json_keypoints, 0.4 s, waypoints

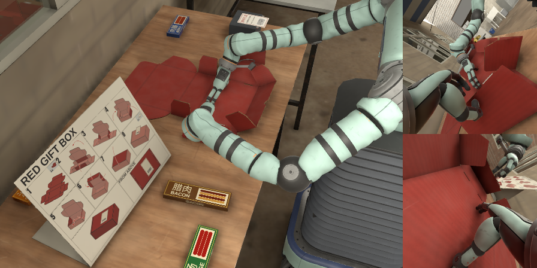R 585 -7 -3, 21 -1 -98, 14 99 2, 81, tips 13 -32 88, 18 110 90, 3 111 91. L 559 181 67, 18 -34 -92, -8 93 -36, 15, tips 15 -20 92, 15 -58 91, 5 -36 62. Base. Camera 249 1127 1033, 23 -66 -72, -94 -33 0
{"right": {"points": [559.9, -6.3, 114.2, 578.3, -57.2, -4.2, 592.1, 42.5, -2.1], "thumb": [12.9, -31.6, 88.3], "index": [17.7, 110.1, 89.9], "middle": [3.5, 110.9, 91.0]}, "left": {"points": [537.6, 222.2, 177.5, 558.1, 197.2, 60.6, 560.8, 165.1, 73.1], "thumb": [15.3, -20.1, 91.7], "index": [14.6, -58.1, 91.5], "middle": [5.0, -36.3, 62.2]}, "base": [0.0, 0.0, 0.000]}

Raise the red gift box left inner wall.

{"right": {"points": [560.7, -6.5, 98.6, 577.7, -58.3, -19.5, 591.8, 41.3, -18.3], "thumb": [19.1, -21.5, 96.2], "index": [18.8, 106.2, 92.0], "middle": [5.3, 104.4, 95.6]}, "left": {"points": [540.4, 221.1, 176.5, 560.1, 200.2, 58.9, 562.8, 169.5, 69.3], "thumb": [13.9, -21.1, 91.1], "index": [14.6, -53.1, 91.5], "middle": [5.0, -36.3, 62.3]}, "base": [0.0, -0.1, 0.000]}
